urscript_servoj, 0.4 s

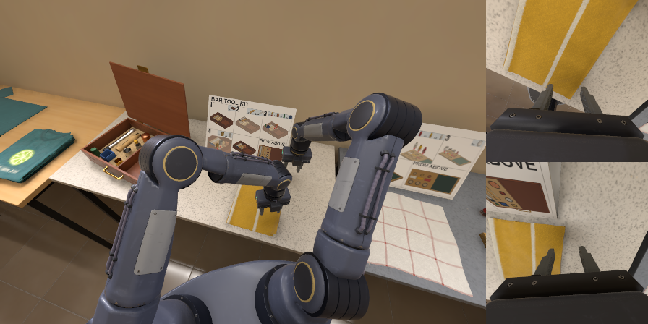R joints 16 39 -3 90 -24 45 16, 500 -354 95, 3 0 -100, -32 -95 -1, 49. L joints -41 67 19 84 -37 53 74, 338 -197 90, -2 -1 -100, -10 -100 1, 54. Torso joints 576. Base. Head -14 50. Camera 48 -21 765, 62 -15 -77, -24 -97 0
servoj([0.2759, 0.6824, -0.0482, 1.5783, -0.4147, 0.7889, 0.2857]) # right
rq_move(143) # right
servoj([-0.7100, 1.1771, 0.3339, 1.4641, -0.6494, 0.9334, 1.2937]) # left
rq_move(131) # left
set_torso([0.576])
set_base([0.000, 0.000, 0.0000])
set_head([-0.2427, 0.8730])

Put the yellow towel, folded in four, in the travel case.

servoj([0.3468, 0.6339, 0.1132, 1.7863, -0.5734, 0.6525, -0.1259]) # right
rq_move(115) # right
servoj([-0.6262, 1.1748, 0.1978, 1.3829, -0.5164, 0.9031, 1.5974]) # left
rq_move(108) # left
